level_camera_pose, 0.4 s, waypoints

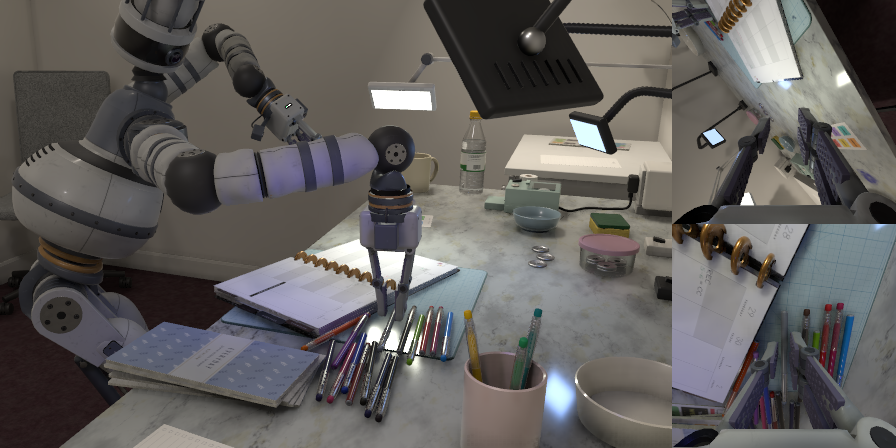R 84 399 910, 4 100 -1, 97 -4 -24, 14. L -23 264 1339, 69 64 -34, -25 65 72, 35. Camera 432, 0 29 96, 100 0 0
R521600477504600499597496476014 L494566585569564466475565572035

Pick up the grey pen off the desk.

R521603477504600500597496475014
